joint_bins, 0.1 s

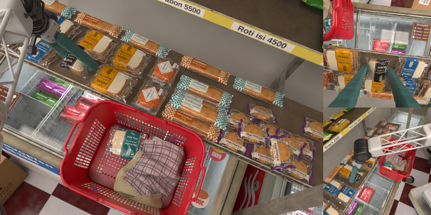R joints -75 23 77 -14 60 35, 393 922 1029, 29 28 -91, -71 71 0, 89. Torso joints 191. Camera 360 233 1836, 29 41 -86, 92 -37 13

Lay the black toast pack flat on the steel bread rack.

128 129 130 128 126 129 118 128
